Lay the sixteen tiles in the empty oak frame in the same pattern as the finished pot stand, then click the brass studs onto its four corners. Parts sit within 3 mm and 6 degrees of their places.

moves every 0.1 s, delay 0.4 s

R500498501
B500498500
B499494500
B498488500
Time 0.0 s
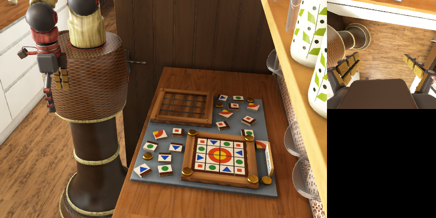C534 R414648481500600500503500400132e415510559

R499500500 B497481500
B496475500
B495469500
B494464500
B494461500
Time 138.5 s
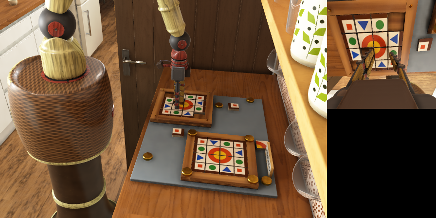C534 R517694554500600500485500401052e472531547

R498499455500498500500
R498499453
R499500454499498500500
R499502457
R499505465499499500500
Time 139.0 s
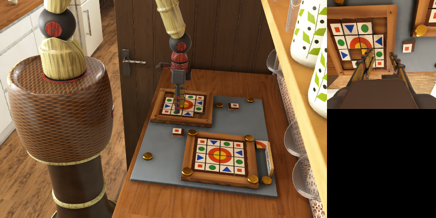C534 R516692537500600500487500401052e471529536

R499506474499499500500
R499506484
R499505492
R499503498
hold
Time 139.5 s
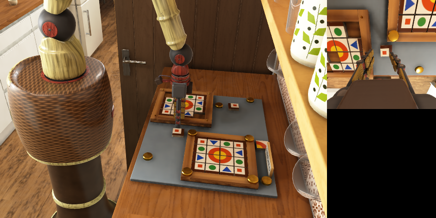C534 R516695516500600500490500401052e472531524

hold
hold
hold
hold
hold
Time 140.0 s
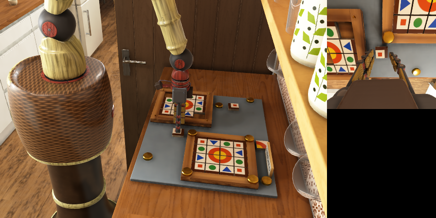C534 R516696515500600500490500401052e473532523

R499499500
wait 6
R499502500
R499506499
R498510499
R499511499
R499509500
R499505500
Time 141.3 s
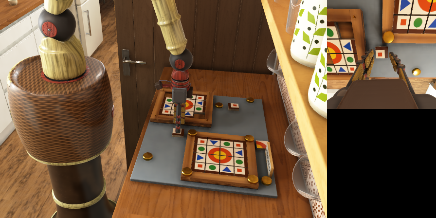C534 R516698515500600500490500401052e474533523

R499501500
hold
hold
R499499500500500500485
hold
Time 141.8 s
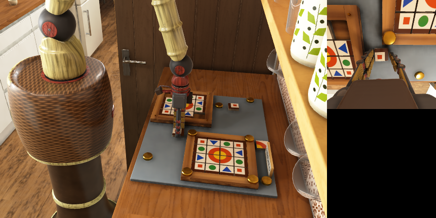C534 R516702515500600500490500401052e477537522

hold
hold
hold
hold
hold
hold
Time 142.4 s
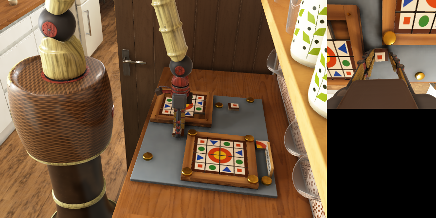C534 R516703515500600500490499401046e477537522

R499496500
R499491500
R499485500
R501479502
R505477507
